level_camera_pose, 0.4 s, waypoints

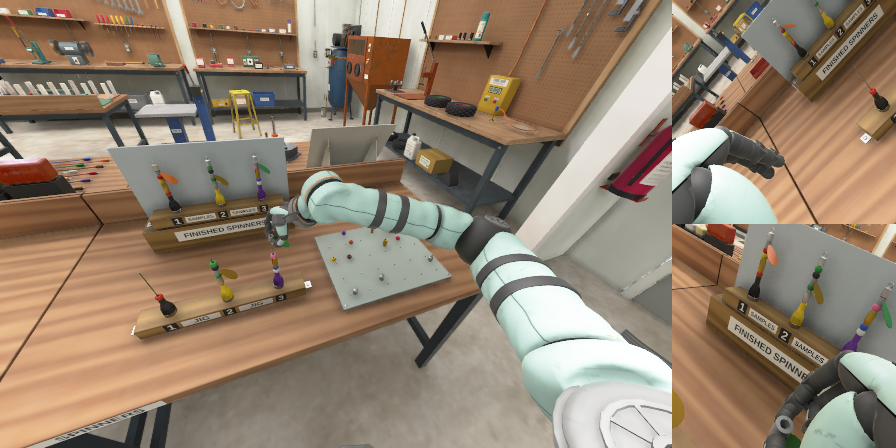R -131 362 371, -37 91 -19, -54 -5 84, 2, tips 14 26 90, 16 46 92, 5 37 55. L -458 231 -3, 0 100 0, 34 0 -94, 81, tips 13 10 103, 18 -89 104, 3 -90 105. Base. Head -20 32. Camera 549, 3 63 77, 100 -5 0
R467591343463591481446495584002t500500500i500500500m500500500 L386558249500600500534500406081t500500500i500500500m500500500 B500500500 E500500

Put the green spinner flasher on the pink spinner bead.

R467592342463591481446495584000t500503499i500497498
